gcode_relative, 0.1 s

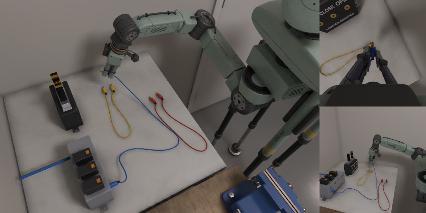R 705 -308 117, 29 -18 -94, -40 -92 5, 14. Base. Camera 804 406 877, -25 -52 -81, -93 35 7

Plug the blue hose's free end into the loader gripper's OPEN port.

G91 G1 X13.3 Y-0.2 Z-4.4 A0.7 B2.4 C6.3 S0.5
